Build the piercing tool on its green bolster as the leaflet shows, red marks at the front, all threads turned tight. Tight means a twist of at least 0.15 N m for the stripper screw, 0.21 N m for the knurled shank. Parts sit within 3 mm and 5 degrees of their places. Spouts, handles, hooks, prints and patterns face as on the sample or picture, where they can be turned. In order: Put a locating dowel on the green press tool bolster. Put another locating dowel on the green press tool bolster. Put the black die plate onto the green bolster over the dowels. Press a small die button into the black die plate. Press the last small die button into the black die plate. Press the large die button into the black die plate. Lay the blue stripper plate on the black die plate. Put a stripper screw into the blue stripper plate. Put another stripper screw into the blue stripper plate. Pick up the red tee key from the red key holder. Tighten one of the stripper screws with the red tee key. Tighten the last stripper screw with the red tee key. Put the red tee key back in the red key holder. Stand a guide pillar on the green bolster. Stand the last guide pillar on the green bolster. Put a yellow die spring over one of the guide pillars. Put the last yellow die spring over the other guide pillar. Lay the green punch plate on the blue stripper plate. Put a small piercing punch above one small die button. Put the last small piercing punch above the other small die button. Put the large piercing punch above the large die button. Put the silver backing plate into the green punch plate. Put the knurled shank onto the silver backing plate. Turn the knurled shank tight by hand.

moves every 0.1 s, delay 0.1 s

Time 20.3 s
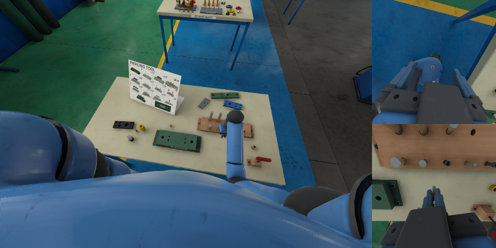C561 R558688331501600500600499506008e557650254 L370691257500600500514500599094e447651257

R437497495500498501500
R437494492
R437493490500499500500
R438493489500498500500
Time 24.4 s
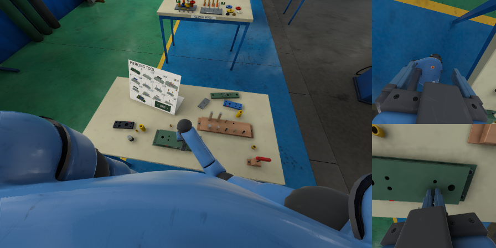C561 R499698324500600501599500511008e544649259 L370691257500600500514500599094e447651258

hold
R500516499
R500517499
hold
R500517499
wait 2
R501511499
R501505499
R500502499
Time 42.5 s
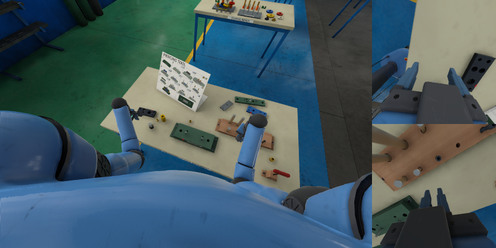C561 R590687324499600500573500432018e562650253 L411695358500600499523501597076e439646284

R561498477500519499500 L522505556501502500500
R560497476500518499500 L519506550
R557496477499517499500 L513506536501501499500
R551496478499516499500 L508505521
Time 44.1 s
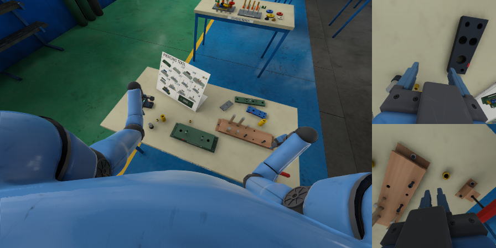C561 R634685307500600500535500406018e576648257 L423696388500600500526500597076e439633310

L503490502
hold
hold
L500500500
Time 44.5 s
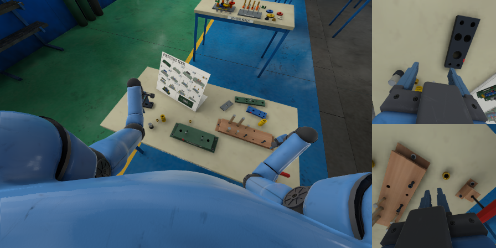C561 R634685307500600500535500406018e575648257 L424692389500600500525500597076e439633311

B500501500
B502510500
B505524499
B509538498
B511546498
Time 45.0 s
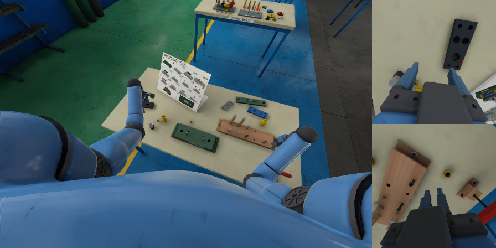C561 R632686308500600500535500406018e573648258 L423691390499600501525500597076e437633312

B511546499
L497502501499500500500 B508536499
B504519499
hold
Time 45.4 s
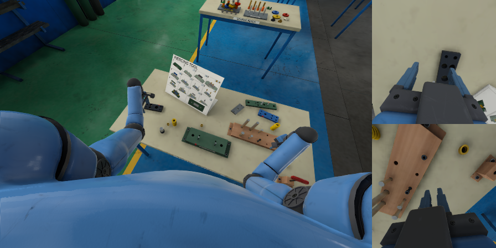C562 R635684306501600499535499406018e579648255 L426693388501600500525500597076e443633309

hold
hold
hold
hold
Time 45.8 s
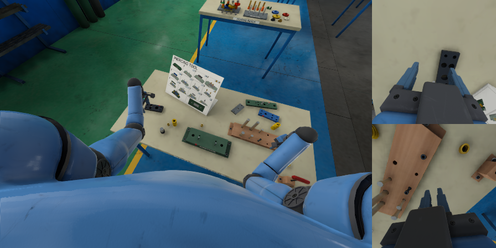C561 R633686308500600500535500406018e573648258 L423691390499600500525500597076e437633312

hold
R497498501
hold
hold
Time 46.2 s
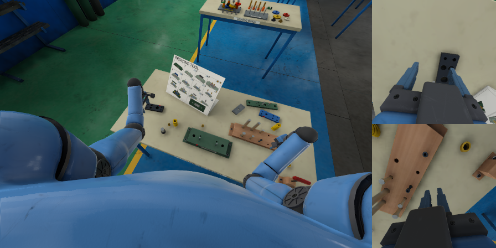C562 R635684307501600500535499406018e577648256 L425693389500600499525500597076e441633310

hold
L506503504500499500500 B500500500
L511508509
L520513515500498500500
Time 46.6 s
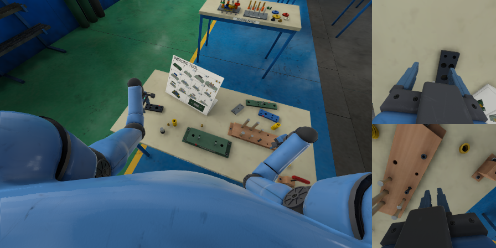C561 R633685307500600500535500406018e574648257 L425692390499600500525500597076e439632312

L527516518500497500500
L526512516501497500500
L518507510
L509503504
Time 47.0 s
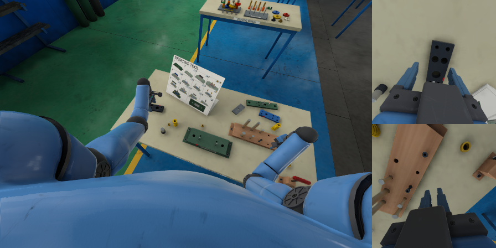C562 R634685307501600500535500406018e576648256 L436698396500600500521500598076e444627318

hold
hold
hold
hold
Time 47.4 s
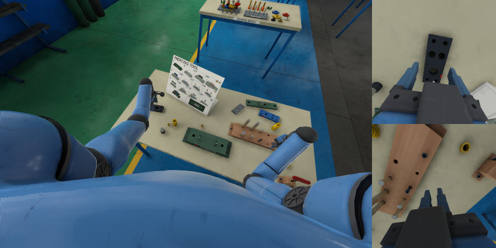C561 R634685307500600500535500406018e575648257 L438699398500600500521500598076e445626319

hold
hold
L498507502
L495514503500499500500
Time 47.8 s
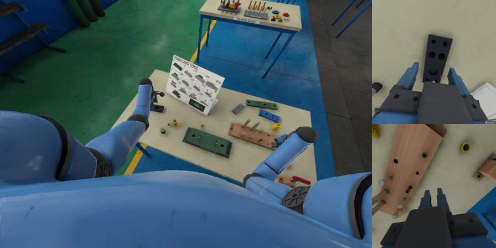C562 R634685307500600500535500406018e575648256 L438699398500600500521500598076e444626319

L495515502
L498514501500500500469
L500509500
L501503500
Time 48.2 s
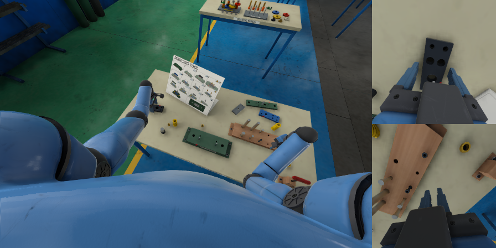C562 R634685307500600500535500406018e576648256 L436706399500600500520500598076e444623323

hold
hold
L500500500
hold
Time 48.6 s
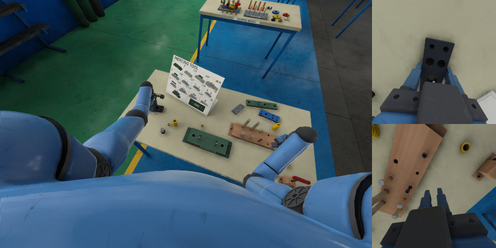C561 R634685307500600500535500406018e575648257 L436706399500600500520500598056e444622323

hold
L500496500
L501489500500501500500
L506474497500506500500
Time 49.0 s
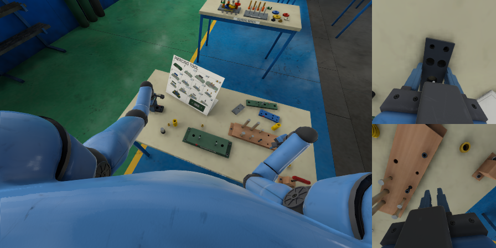C562 R634685307500600500535500406018e576648256 L436706399499600500520500598055e444623323

L514461491500513500500
L528458479500525500500
L540463471500536500500
L546474467500542500500
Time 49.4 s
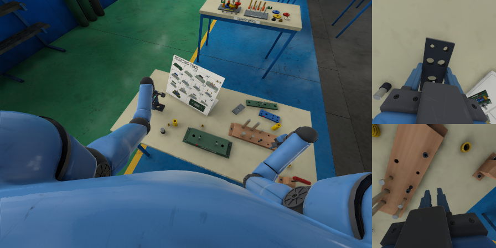C562 R634685307501600500535500406018e576648256 L443693394500600500541500591055e448631314

L548482466500545500500
L549487466500546500500
L550490465499546500500
L550492464499546500500
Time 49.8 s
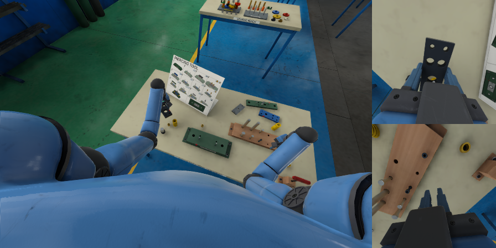C562 R634685307500600500535500406018e575648256 L463685380499600501588500547055e455640301

L550493464500547500500
L550494464500546499500
L551496464499547499500
L550497465499547500500
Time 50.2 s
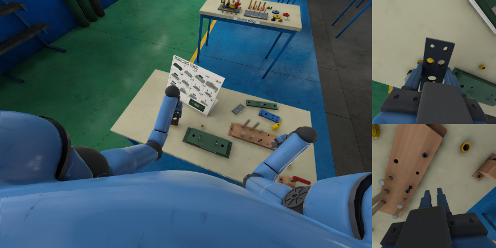C562 R634685307500600500535500406018e575648256 L485684365500600500598500478055e461644291

L550498465500546500500
L550499464500546499500
L550499464500546499500
L550499464500546500500
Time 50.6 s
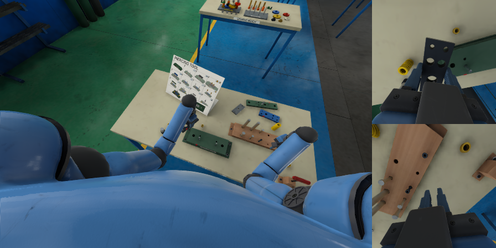C562 R634685307500600500535500406018e575648256 L507684349500600500560500420055e467646283

L549500465500546500500
L547500467500544499500
L542500470499539499500
L530500479499528500500
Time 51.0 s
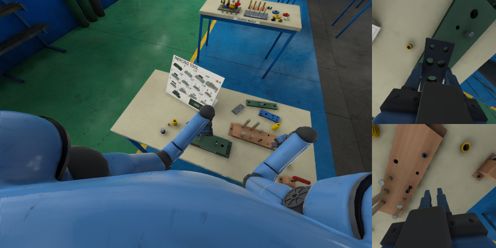C562 R634685307500600500535500406018e575648256 L528685334500600500494500400055e473645280

L518499488500516499500
L508498494500507499500
L503497497500503500500
hold
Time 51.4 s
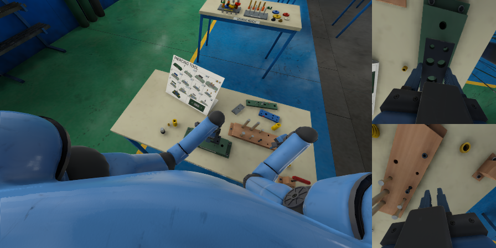C562 R634685307500600500535500406018e575648256 L538686328500600499465499406055e477644279

hold
hold
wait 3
L499496500
hold
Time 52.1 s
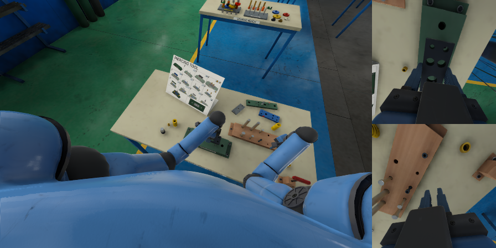C562 R634685307500600500535500406018e575648256 L538686328499600499465499406055e477644279

L499496499
hold
hold
hold
L499503498
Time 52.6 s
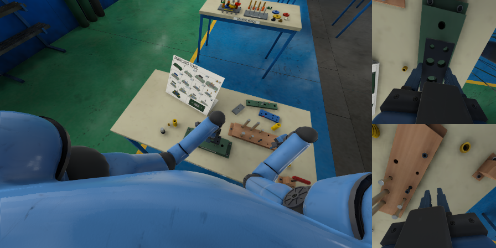C562 R634685307500600500535500406018e575648256 L538686328499600499465499406055e477644279

L499509497
L499511498
L500509499
L500504499
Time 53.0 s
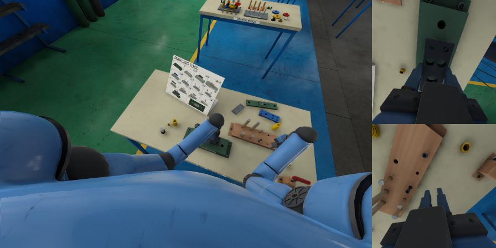C562 R634685307500600500535500406018e575648256 L538690327500600500465499406055e476645278

hold
hold
hold
L499504499
L499510499
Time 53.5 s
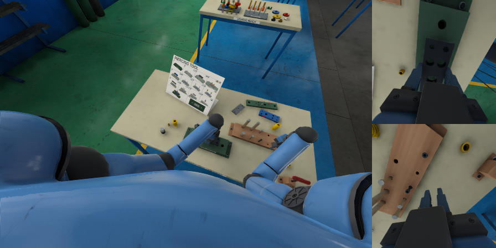C562 R634685307500600500535500406018e575648256 L538691327500600499465500406055e476645278

L499513499
L499514499
L498514499
L498515499
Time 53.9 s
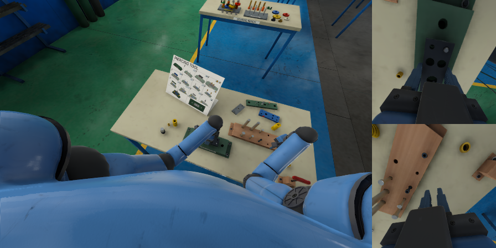C561 R634685307500600500535500406018e575648257 L538696328500600499465499406055e476645278

L497512499
L498510500
L498508499
L497509499
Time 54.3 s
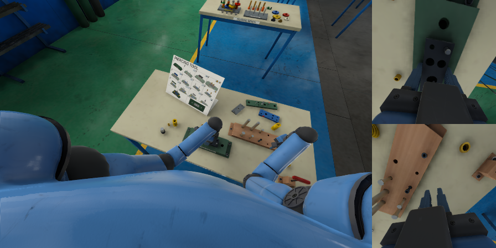C561 R634685307500600500535500406018e575648257 L538699328500600500465500406056e476645278

hold
hold
L497508499500500500512
L497506499
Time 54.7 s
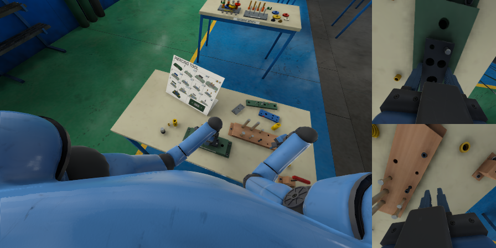C561 R634685307500600500535500406018e575648257 L538699328500600500465500406055e476645278

L497504499
L497502499
hold
hold
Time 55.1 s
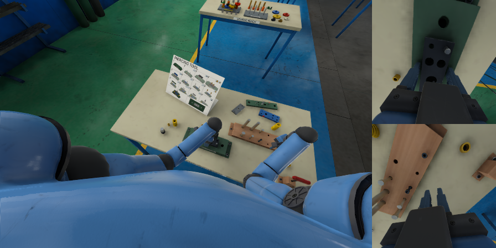C562 R634685307500600500535500406018e575648256 L537699327500600500465500406067e475645277

L500499500
hold
hold
hold
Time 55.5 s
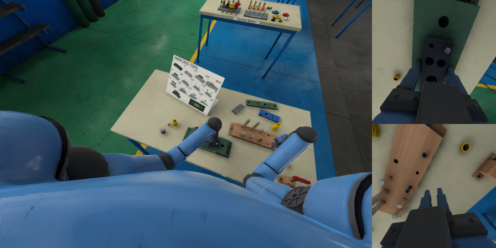C561 R634685307500600500535500406018e575648257 L537699327500600500465500406067e475645277

hold
hold
L500489500
L497478501500500500470
L484474509
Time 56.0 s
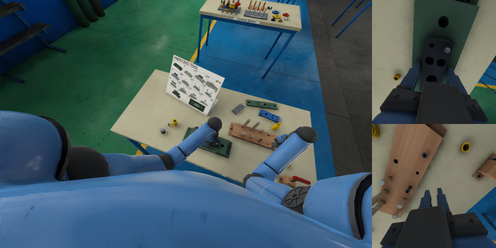C562 R634685307500600500535500406018e575648257 L537698327500600500465500406067e475645277

L469476518500499500500
L458483525499498500500
L452490529500497501500
L450494531500497501500
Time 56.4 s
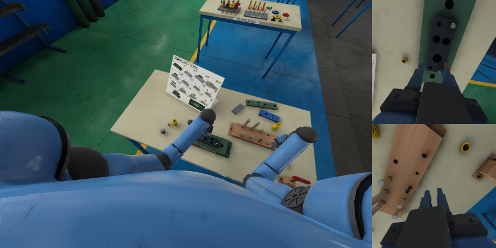C561 R634685307500600500535500406018e575648257 L525688335501600500466500406040e471646279

L450497530500497500500
L451499530500497500500
L451501530500497501500
L450502530501496501500
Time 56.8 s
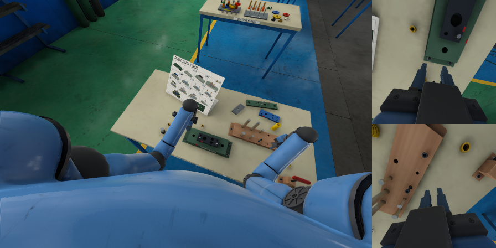C562 R634685307500600500535500406018e575648257 L504686348501600499471500404037e464647281

L449503528501495500500
L447502521501494500500
L447502513500494501500
L459517506500495501500
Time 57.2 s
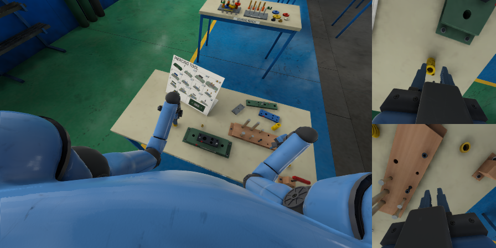C562 R634685307500600500535500406018e575648256 L481687359501600500478500403037e458647284

L475532502
L489531499501499500500
L497520500
L500510500
